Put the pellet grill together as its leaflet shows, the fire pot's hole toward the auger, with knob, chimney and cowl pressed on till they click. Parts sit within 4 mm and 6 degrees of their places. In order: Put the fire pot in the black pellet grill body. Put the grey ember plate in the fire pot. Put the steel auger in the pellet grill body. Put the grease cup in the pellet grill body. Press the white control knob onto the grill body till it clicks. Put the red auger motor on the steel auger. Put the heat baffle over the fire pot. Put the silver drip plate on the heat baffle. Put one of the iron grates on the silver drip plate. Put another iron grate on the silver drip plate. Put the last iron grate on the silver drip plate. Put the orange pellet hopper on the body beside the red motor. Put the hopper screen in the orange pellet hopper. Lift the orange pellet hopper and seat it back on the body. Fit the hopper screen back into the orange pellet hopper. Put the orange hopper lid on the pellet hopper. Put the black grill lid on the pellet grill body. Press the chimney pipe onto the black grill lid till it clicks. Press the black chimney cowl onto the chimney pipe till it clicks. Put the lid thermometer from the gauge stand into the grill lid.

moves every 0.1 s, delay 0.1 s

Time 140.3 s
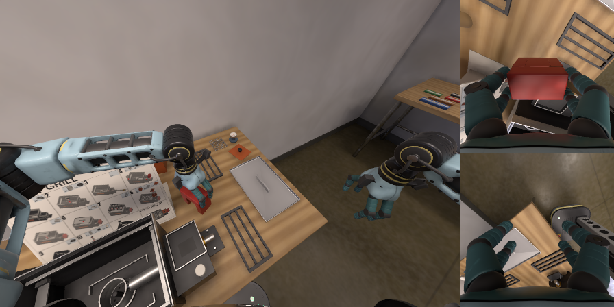C547 R595612308500600500487500401075t519455631i519545631m481545631r481455631e623567238 L472613316500600502575501434082t519549631i519451631m481451631r481550631e399555296 E500547

L530494443499528500500
L523516457499521500500
L515538471499514500500
L508552483499508500500
L503554491
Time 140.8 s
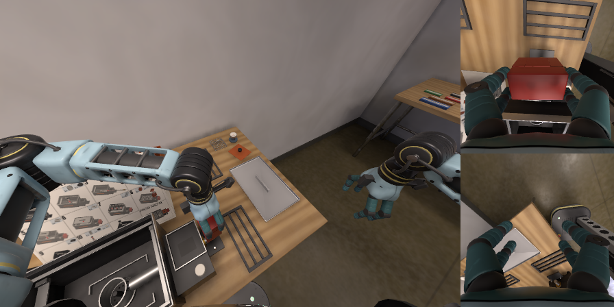C547 R595612309500600500487500401075t519455631i519545631m481545631r481455631e623567238 L482617298500600501551501414082t519549631i519451631m481451631r481550631e406559300 E500547

L500546495499502499500
L499532497
L499518498
hold
hold
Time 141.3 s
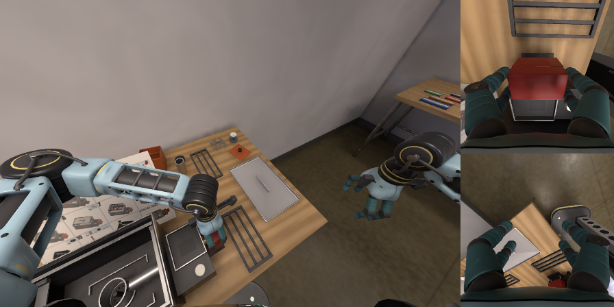C547 R595612308500600500487500401075t519455631i519545631m481545631r481455631e623567238 L483632296500600500548500412082t519549631i519451631m481451631r481550631e407565299 E500547

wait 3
L499498498
L498499498500500501500
L496500497
L496500497
L496500497500501501500e500498500
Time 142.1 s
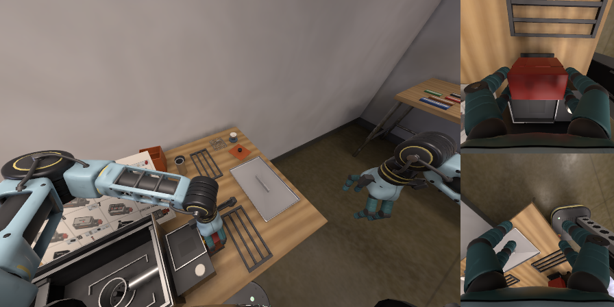C547 R595612308500600500487500401075t519455631i519545631m481545631r481455631e623567238 L482633296500600500548500412082t519549631i519451631m481451631r481550631e407565299 E500547

L497500498e501496501
L498501499
L499502499
L499504499
L499504498
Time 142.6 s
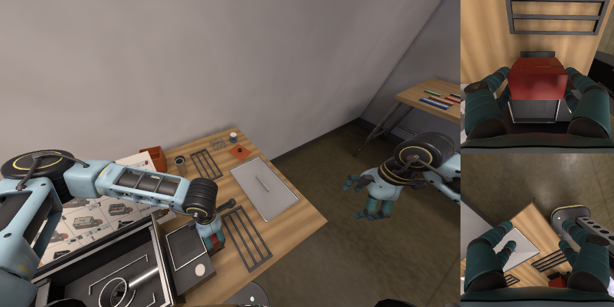C547 R595612308500600500487500401075t519455631i519545631m481545631r481455631e623567238 L481634296499600500548501412082t519549631i519451631m481451631r481550631e407565299 E500547

L499505498
L499505499
L499505499
L499505499
L499505499
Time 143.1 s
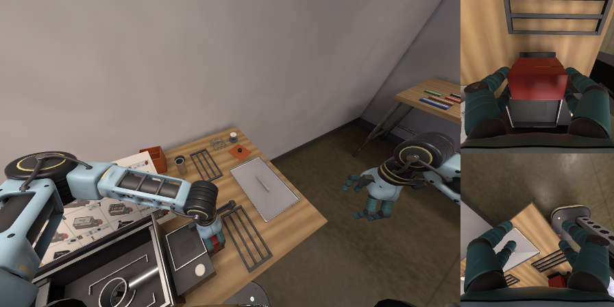C547 R595612308500600500487500401075t519455631i519545631m481545631r481455631e623567238 L481637296499600500548500412082t519549631i519451631m481451631r481550631e407566299 E500547

L499505499
L499505499
L499505499
L499504499
hold
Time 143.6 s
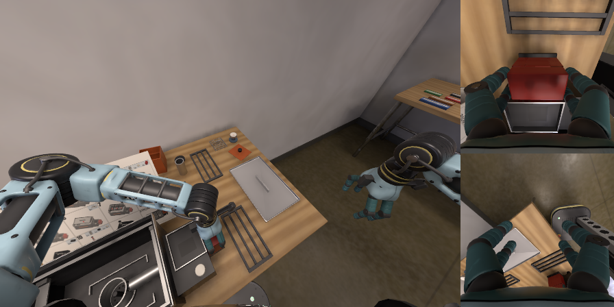C547 R595612308500600500487500401075t519455631i519545631m481545631r481455631e623567238 L481640296499600500548500412082t519549631i519451631m481451631r481550631e407567299 E500547

L499498499
hold
hold
hold
hold
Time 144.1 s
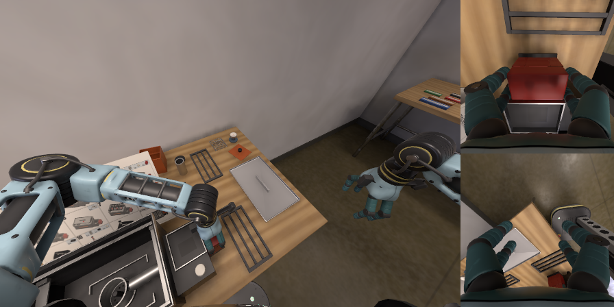C547 R595612309500600500487500401075t519455631i519545631m481545631r481455631e623567238 L481640296499600500548501412082t519549631i519451631m481451631r481550631e407567299 E500547

hold
L500500499t500488501i500520500m500519500r500480500
Lt500497500i500506500m500506500r500494500
Lt500501500i500499500m500499500r500501500
Lt500503500i500497500m500497500r500503500
Lt500505500i500495500m500495500r500505500
Lt500507500i500492500m500492500r500507500
Lt500505500i500494500m500494500r500505500
Li500497500m500497500
